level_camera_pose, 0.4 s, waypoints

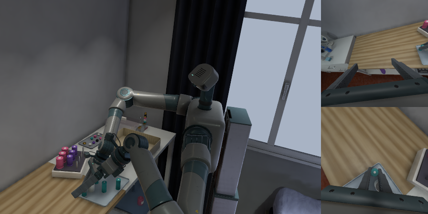R -309 1008 1284, -41 90 -18, -42 -1 91, 24. L -210 689 891, -68 73 -1, 21 22 95, 128. Base. Camera 1059, 4 36 93, 99 -10 0
R423752571459590482458499591024 L447672473432573499521522595128 B500500500

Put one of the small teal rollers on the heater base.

R422734574459590483461499592000 L447672473432573498521522595128
